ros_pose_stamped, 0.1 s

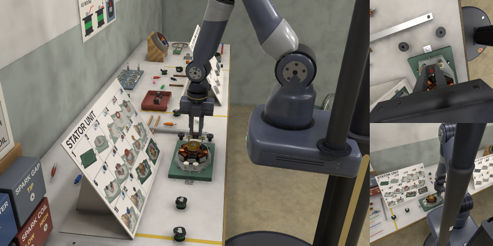R 353 -17 875, 1 0 -100, -99 -10 -1, 19. Base. Camera 148 1086 1483, 19 -87 -46, -97 -22 2
pose: {position: {x: 0.3528, y: -0.0166, z: 0.8752}, orientation: {x: -0.742, y: 0.670, z: -0.001, w: 0.004}}
gripper: {position: 0.0193}
base: {forward: 0.0000, left: 0.0000, turn_left: 0.000}

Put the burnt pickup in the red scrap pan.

pose: {position: {x: 0.3673, y: -0.0348, z: 0.9029}, orientation: {x: -0.742, y: 0.670, z: 0.000, w: 0.004}}
gripper: {position: 0.0169}
base: {forward: -0.0002, left: 0.0000, turn_left: 0.000}
